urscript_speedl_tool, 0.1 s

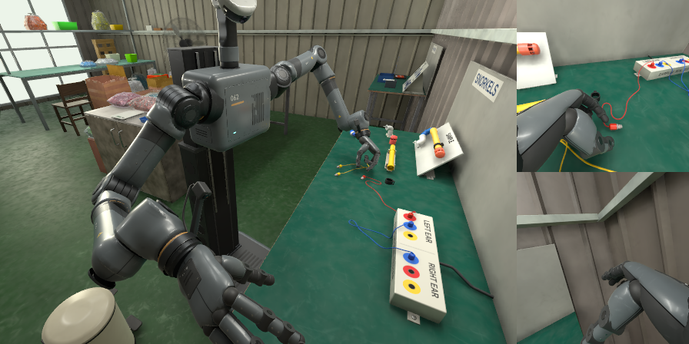R 22 317 180, 85 52 -3, 16 -32 -93, 96, tips 17 -13 122, 29 106 123, 6 107 125, -18 107 121. L 460 517 913, -42 79 -44, -84 -17 51, 13, tips 17 -26 124, 25 -67 125, 6 -44 75, -13 -40 66. Base. Camera 559, 0 51 86, 100 0 0

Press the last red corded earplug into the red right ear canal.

speedl(in_tool([0.000, 0.000, 0.000, 0.00, 0.00, 0.00]), a=5) # right
rq_move(0) # right
set_thumb([0.000, 0.000, 0.000]) # right
set_index([0.000, 0.000, 0.000]) # right
set_middle([0.000, 0.000, 0.000]) # right
set_ring([0.000, 0.000, 0.000]) # right
speedl(in_tool([0.018, -0.025, 0.039, 0.00, 0.00, 0.00]), a=5) # left
rq_move(219) # left
set_thumb([0.000, 0.000, 0.000]) # left
set_index([0.000, 0.000, 0.000]) # left
set_middle([0.000, 0.000, 0.000]) # left
set_ring([0.000, 0.000, 0.000]) # left
set_base([0.000, 0.000, 0.00])
